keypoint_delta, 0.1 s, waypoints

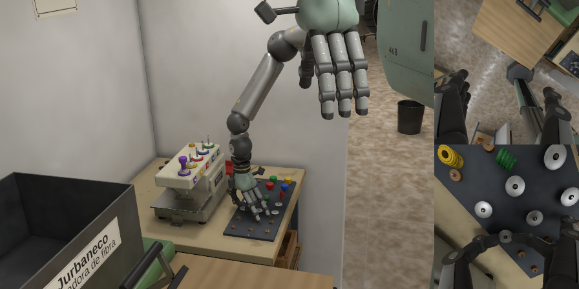R 38 792 1357, 0 100 0, 65 0 -76, 18, tips 0 -20 129, 23 94 137, 0 15 131, -23 94 137. L 139 180 624, 0 100 0, -16 0 99, 126, tips 0 76 145, 23 -74 147, 0 -74 147, -23 -74 147. Base. Camera 803, -3 37 93, 100 7 0

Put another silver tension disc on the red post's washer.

R497440502509500489490500512t500504498i500493504m500496498r500493504 L500500500500499501500500501 B500500500
